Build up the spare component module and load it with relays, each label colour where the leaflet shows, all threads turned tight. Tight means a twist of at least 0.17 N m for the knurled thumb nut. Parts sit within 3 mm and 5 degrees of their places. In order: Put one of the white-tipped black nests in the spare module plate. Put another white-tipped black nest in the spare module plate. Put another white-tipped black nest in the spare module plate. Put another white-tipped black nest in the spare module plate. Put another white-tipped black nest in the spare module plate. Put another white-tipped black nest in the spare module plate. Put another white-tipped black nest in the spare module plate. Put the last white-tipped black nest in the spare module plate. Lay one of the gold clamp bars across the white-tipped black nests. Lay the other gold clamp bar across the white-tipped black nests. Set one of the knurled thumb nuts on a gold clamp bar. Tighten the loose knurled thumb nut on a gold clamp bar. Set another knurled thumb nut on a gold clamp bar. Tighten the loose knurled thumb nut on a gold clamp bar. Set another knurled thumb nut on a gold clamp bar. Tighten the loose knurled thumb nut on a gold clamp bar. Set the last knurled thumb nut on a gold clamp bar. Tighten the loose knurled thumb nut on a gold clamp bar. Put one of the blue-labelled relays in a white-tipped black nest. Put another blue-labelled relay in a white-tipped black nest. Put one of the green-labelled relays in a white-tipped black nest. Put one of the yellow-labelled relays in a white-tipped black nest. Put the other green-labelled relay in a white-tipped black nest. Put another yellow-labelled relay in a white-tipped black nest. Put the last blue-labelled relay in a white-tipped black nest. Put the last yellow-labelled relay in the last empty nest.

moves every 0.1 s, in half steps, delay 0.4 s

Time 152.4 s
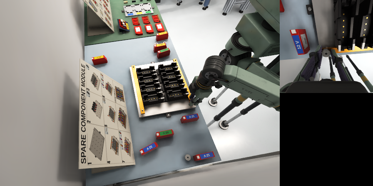C561 R560665330500600500492500600029e643625300

R500500500500394500500
R500500500500392500500e510468515
R500500500500390500500e503494503
R500500500500394500500e504498501
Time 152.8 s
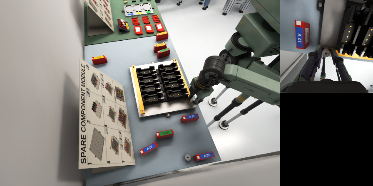C561 R561666330500600500458500591030e645620302

R500500500500392500500e501498502
R500498500500390500500e501506498
R498500499500390500500e499508496
R498500499500394500500e502498501
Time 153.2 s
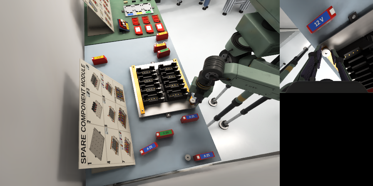C561 R561666330500600500405500532029e647613305

R500500500500394500500e502498501
R502500501500416500485e502500501
R500500500500460500500
hold
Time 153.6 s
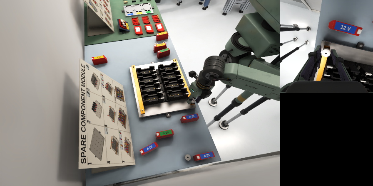C561 R560666330500600501412500452029e647614305

hold
hold
hold
hold
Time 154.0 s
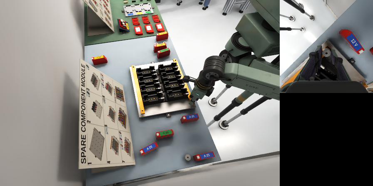C561 R560666330500600500446500416024e647613305

R502500501500502500490
R501500502500524500500
R501500502500564500500
R501500502500592500500
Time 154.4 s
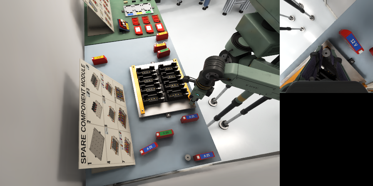C561 R560666330500600500446500416022e647613305

R502500501500602500500e485542481
R502500501500606500500e490522491
R500500500500602500500e498502499
R500500500500588500500e498502499
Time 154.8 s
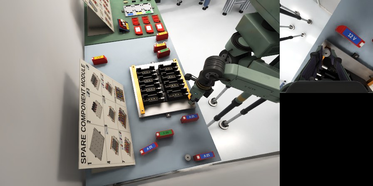C561 R560666330500600500423500437022e646617303

R500500500500568500500e497506497
R500500500500552500500e503492503
R500500500500550500500e503492503
R500500500500548500500
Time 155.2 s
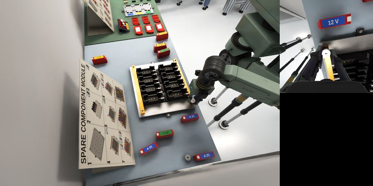C561 R561666330500600500400500509022e644622301

R500500500500548500500e493516494
R500500500500548500500e501494502
R498500499500548500500e501492502
R498500499500538500500
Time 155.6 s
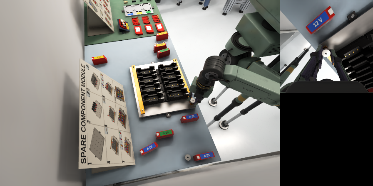C561 R561666330500600500412500547022e644622301

hold
R498500499499506502500
hold
hold
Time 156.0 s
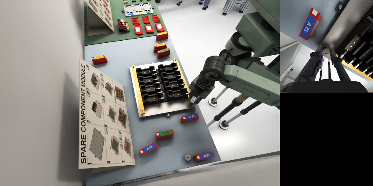C561 R561666330501600501433500574022e644622301

R498500499500522500500e496498501
R498500499500542500500e503488505
R498500499499548502500
R498500501499546502500e495512494
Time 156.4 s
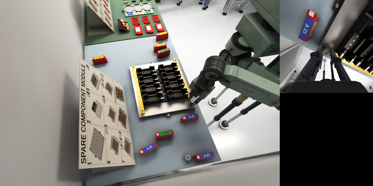C561 R561666330500600500436500577022e644623301

R496500501500530500500
R498500501500514500500
hold
hold
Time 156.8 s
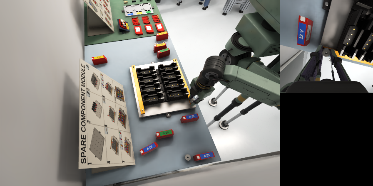C561 R561666330500600500459500591022e644623301

R500500500500500500510
R500502500500500500509
hold
hold
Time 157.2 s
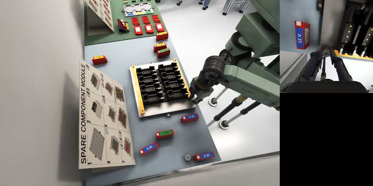C561 R561666330500600500468500595022e643624300

hold
hold
hold
R499466502
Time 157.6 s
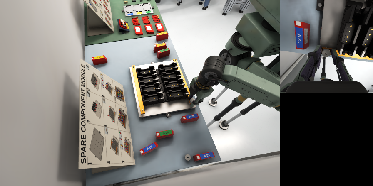C561 R561666330500600500468500595031e643624300

R497434510500494500505
R492436541500470500500e484436518
R484456575500444500500e468434518
R480478594500430500500e448454507
R480494603502422501497e426478497
R481502601502422501500e409496490
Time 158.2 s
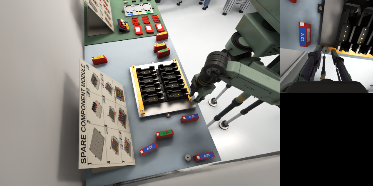C561 R560659331500600500467500594032e642620301

R480502604502422501500e396500492
R478500602502424501500e400484508
R478500604502422501500e395480517
R480502604502420501500e387486523
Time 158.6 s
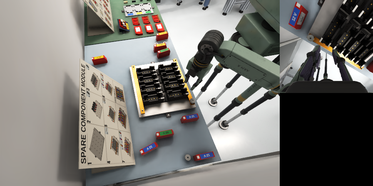C561 R556653350500600499426500567035e632610303

R480502604502422501500e383494530
R478500604502422501500e379496541
R478500602502424501500e383500549
R478502602502424501500e385504558
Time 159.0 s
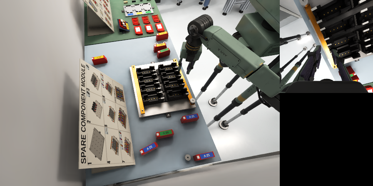C561 R552653372500600499401500515033e609606304

R478502604502422501500e386510568
R478500602502422501500e392516575
R480500603502422501500e398522583
R480502604501422502500e404524593
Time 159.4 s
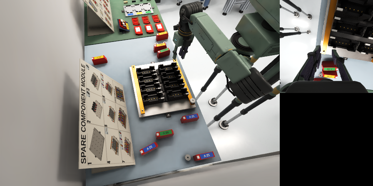C561 R547653395500600499410500457033e583604313

R478504604501422502500e417520596
R478506602502422501500e441502595
R479512598502426501500e450506592
R486528569502448501500e464516565
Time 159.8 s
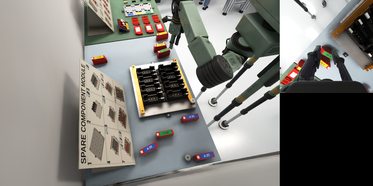C561 R542653417501600500449500414033e559607330

R491544539502470501500e480516532
R496530513501488502500e493508508
R499510504
hold
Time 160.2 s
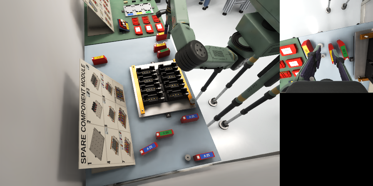C561 R538654440500600500504499400033e544609351

R499500498500500500500
hold
R500500500
hold
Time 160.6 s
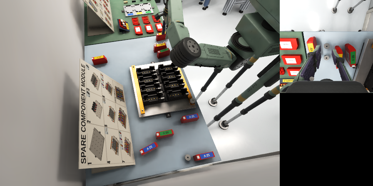C561 R537660445500600500518500402033e541611356

hold
R500520500
R501542498501500498500
R498554499
R500558500
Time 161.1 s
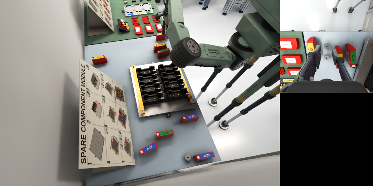C561 R537660445500600500518500402033e541611355

R500550500
R500538500
R500520500
hold
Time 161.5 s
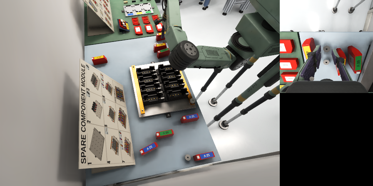C561 R537670445501600500518500402033e540614355

R500500500
R500500500500498500483
hold
hold
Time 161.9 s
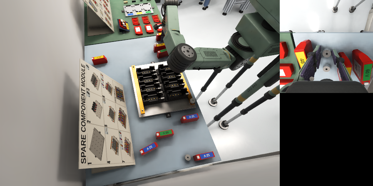C561 R537676445501600500518500402033e539618354

hold
hold
hold
R500500500500500500492
hold
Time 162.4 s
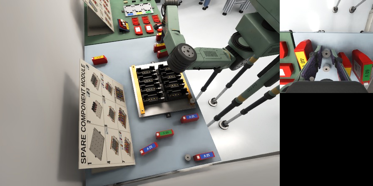C561 R537676445501600500519500402023e539617354

hold
hold
hold
hold
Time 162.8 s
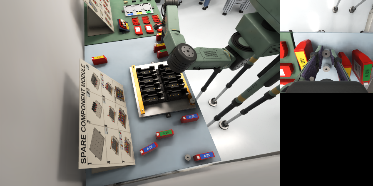C561 R537676445501600500519500402022e539617354

R500464500
R501428498
R505410485500490500500e520464489
R507412469500474500500e524468476
R514438439500450500500e525492449
R521468414498430499500e540498422
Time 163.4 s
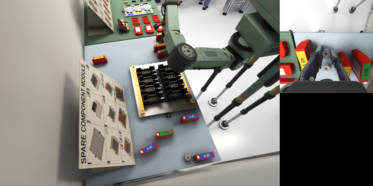C561 R537674445501600500519500402022e539616354

R523486400499420498500e561488407
R525490401499420498500e577476408
R525492401498418499500e587476411
R525494403498418499500e593482417
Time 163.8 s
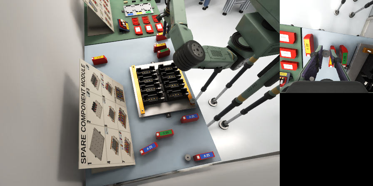C561 R538656438500600501538501407022e544610348

R523504409499426498500
R521518416499432498500
R513534448501456498500
R506542479500482500500
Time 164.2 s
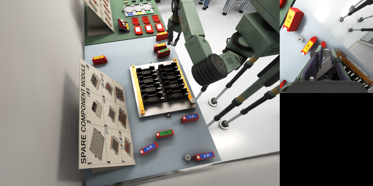C561 R544653416499600501584501446022e561607328

R500528494
hold
R502500501
hold
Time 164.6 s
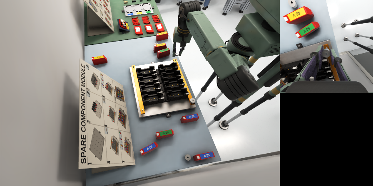C561 R548657400500600501600500490022e578606315

hold
hold
R500502500499498498500
R500506500
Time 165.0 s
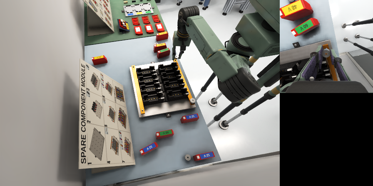C561 R548660399500600500600500492022e579607314

R500512500
R500516500
R500520500e492510498
R500520500e492512498
R500512500
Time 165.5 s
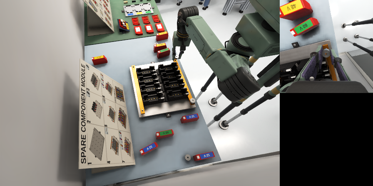C561 R548661399501600500600499493022e578607314

hold
hold
R498504499500550500500
R498502499500600500500
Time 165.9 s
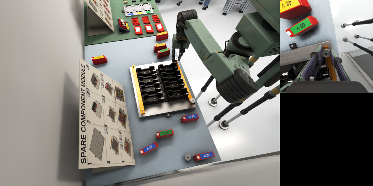C561 R548665399501600500600499493022e577608314

R498502499500618500500e451576498
R498502499500616500500e458566502
R498502499500622500500e478534504
R498502501500618500500e498502499
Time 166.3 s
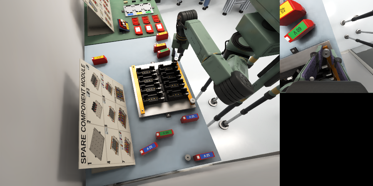C561 R548665399501600500594499467022e576611313

R498502501500618500500e502496501
R498502501500618500500e496506501
R498502501500620500500e496508501
R498502501500622500500e500500500
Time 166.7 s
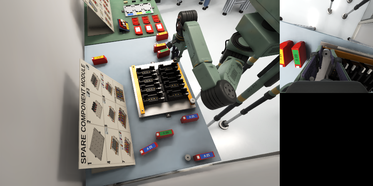C561 R548665399500600499534499406022e568623313

R498502501500618500500e502498499
R499502502500620500500e505494497
R499502502500620500500e498504499
R499502502500620500500e496508501
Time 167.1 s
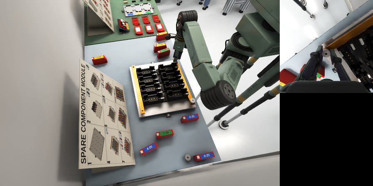C561 R548665399500600499448499415022e568623313

R499502502500618500500e498504499
R500502500500612500500e499502502
R500502500500570500500e502498501
R500502500501524498510
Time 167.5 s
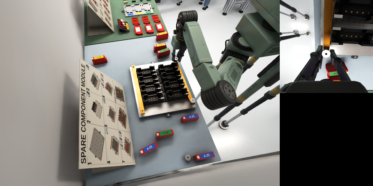C561 R548665399499600500401499487022e568623313

R500502500500504500508
hold
hold
R500500500500492500500
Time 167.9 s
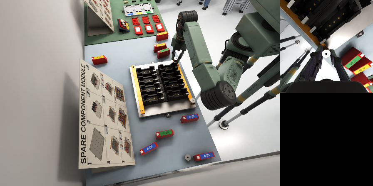C561 R548665399500600500413500550022e568623313

R500500500500450500500
R500498500500406500500
R500498500500384500500
R500500500500382500500e524460503
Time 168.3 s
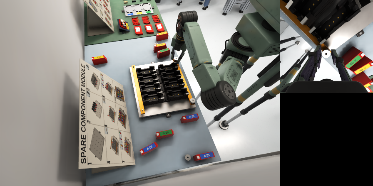C561 R548665399499600500413499550030e568624313

R500500500500380500500e504494501
R500500500502380501500e496508499
R500498500500382500500e500500500
R500498500500382500500e502496501
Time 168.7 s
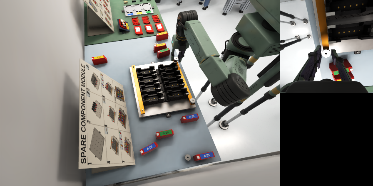C561 R548665399499600499402499482030e574613313

R500500500500380500500e500498500
R500500500500380500500e498500499
R500500500500380500500e499500502
R500500500500382500500e499502502
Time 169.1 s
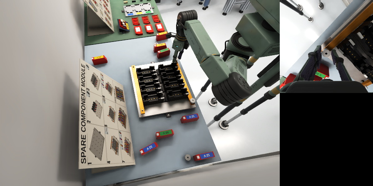C561 R548665399500600499452499412030e575612313

R500498500500382500500e498504499
R500498500500380500500e504492501
R500500500500382500500e513478504
R500500500498390499490e515476505
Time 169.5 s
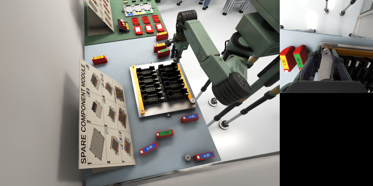C561 R548665399500600499539499408030e575612313

R501500498498430499500
R500500500500476500500
hold
hold
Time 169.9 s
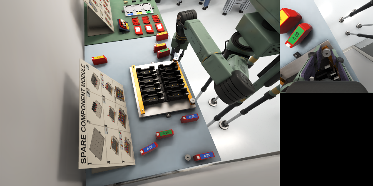C561 R548665399501600500596499473030e576610314

R498500499500500500496
R498500499499508502500e492510498
R498500499499550502500e475536495
R498500499500596500500
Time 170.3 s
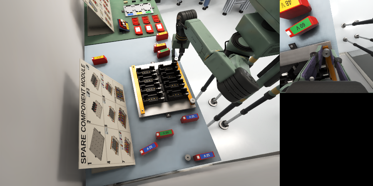C561 R548665399501600499600499493023e578607314

R498500499500618500500
R498500499500622500500
R498500499500618500500e475542501
R498500499501616498500e494512500
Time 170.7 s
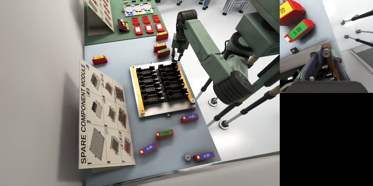C561 R548665399501600499595499469022e575611314

R498500499500622500500e504496499
R498500499500622500500e502498499
R498500499500616500500e499504498
R498500499500618500500e501502498
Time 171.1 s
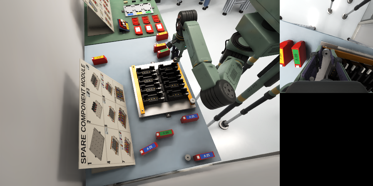C561 R548665399500600499535499406022e568623313

R498500499500618500500e502498499
R498500499501620498500e505496497
R498500499501620498500e498506499
R498500501500618500500e498504499
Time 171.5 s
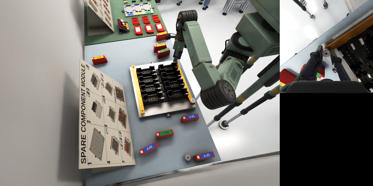C561 R548665399500600499448499415022e568623313

R499500502500620500500e502496499
R500500500500608500500e501502498
R500500500500568500500e498504499
R500500500500526500500
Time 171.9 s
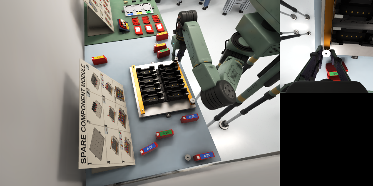C561 R548665399500600499401500488022e568623313

hold
hold
R500500500500500500510
R500500500500500500507
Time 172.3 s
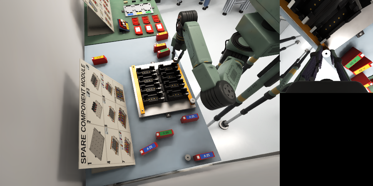C561 R548665399500600500413500550022e568623313

hold
hold
R500500500500490500500
R500500500500450500500
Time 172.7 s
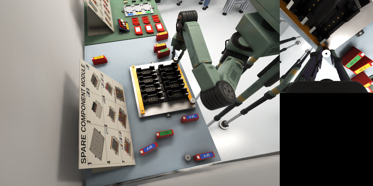C561 R548665399500600500414500551025e568623313

R500500500500406500500
R500498500500386500500
R500498500500382500500e527460502
R498500499502382501500e506494500
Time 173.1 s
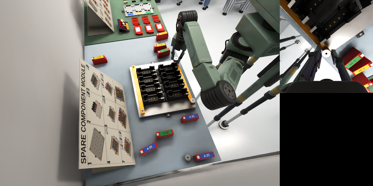C561 R548665399500600500410500544029e568623313

R500502500502382501500e501502498
R500500500500382500500e500500500
R500500500500382500500e499500502
R500500500500382500500e498502501
